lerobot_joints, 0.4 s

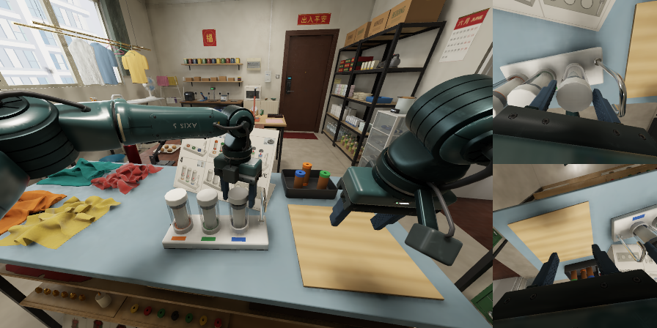R joints 124 64 -87 140 -75 99 -93, 319 -227 204, 34 -7 -94, 20 98 0, 63. L joints 113 7 -105 77 -64 85 36, 474 -19 143, -1 0 -100, -50 -87 0, 67. Torso joints 296. Base. Head -5 28. Camera 120 -8 433, 88 -8 -46, -9 -100 0
{"right_j1.pos": 123.8, "right_j2.pos": 64.0, "right_j3.pos": -86.9, "right_j4.pos": 139.6, "right_j5.pos": -74.8, "right_j6.pos": 99.2, "right_j7.pos": -92.6, "right_grip.pos": 57, "left_j1.pos": 113.4, "left_j2.pos": 6.8, "left_j3.pos": -104.6, "left_j4.pos": 76.9, "left_j5.pos": -64.3, "left_j6.pos": 84.9, "left_j7.pos": 36.0, "left_grip.pos": 61, "t1.pos": 296.1, "forward.pos": 0.0, "left.pos": 0.0, "turn_left.pos": 0.0, "pan.pos": -5.2, "tilt.pos": 27.5}

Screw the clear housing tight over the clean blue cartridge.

{"right_j1.pos": 123.9, "right_j2.pos": 63.9, "right_j3.pos": -86.8, "right_j4.pos": 139.6, "right_j5.pos": -74.7, "right_j6.pos": 99.3, "right_j7.pos": -92.6, "right_grip.pos": 57, "left_j1.pos": 117.1, "left_j2.pos": 6.0, "left_j3.pos": -109.8, "left_j4.pos": 77.2, "left_j5.pos": -59.3, "left_j6.pos": 81.2, "left_j7.pos": 81.5, "left_grip.pos": 61, "t1.pos": 295.9, "forward.pos": -0.1, "left.pos": 0.0, "turn_left.pos": 0.0, "pan.pos": -5.2, "tilt.pos": 27.5}
